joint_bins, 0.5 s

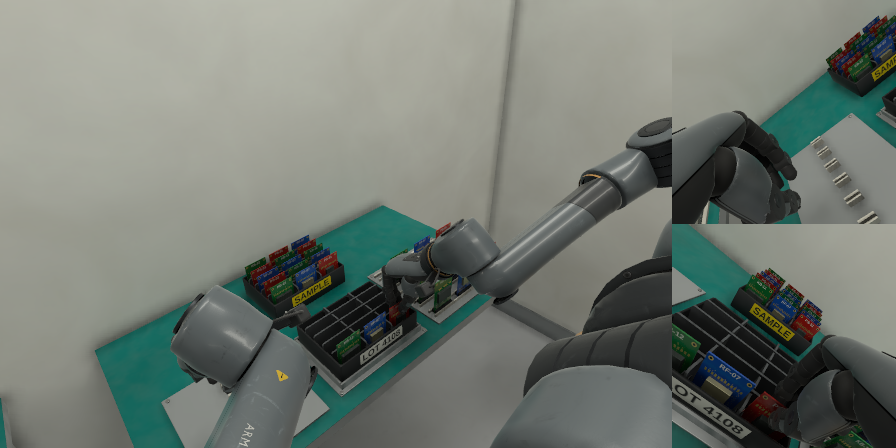R joints 68 35 -94 107 21 -64 95, 527 76 81, 8 4 -100, 96 26 9, 0, tips 17 39 124, 24 54 125, 6 54 125, -13 42 57. L joints -50 82 24 136 36 -48 63, 435 418 177, 7 2 -100, -97 -24 -8, 10, tips 16 -34 123, 25 -60 124, 6 -60 124, -13 -40 67. Torso joints 691. Camera 1 404 643, 79 -32 -52, -42 -90 -9

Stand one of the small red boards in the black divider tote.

133 135 135 138 137 124 122 21 128 124 128 128 132 128 128 132 128 128 128 131 128 128 128 128 128 128 128 24 128 128 128 128 128 128 128 128 128 128 128 128 128
